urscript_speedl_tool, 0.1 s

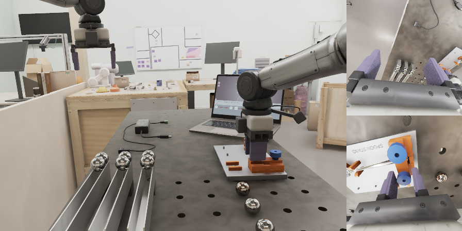R 200 250 644, 0 100 0, -1 0 -100, 33. L -233 20 808, 0 100 0, 97 0 24, 94. Base. Camera 1262, -1 22 98, 100 4 0

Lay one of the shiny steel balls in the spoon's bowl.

speedl(in_tool([-0.001, 0.009, -0.047, 0.00, 0.00, 0.00]), a=5) # right
rq_move(144) # right
speedl(in_tool([0.000, 0.000, 0.000, 0.00, 0.00, 0.00]), a=5) # left
rq_move(0) # left
set_base([0.000, 0.000, 0.00])
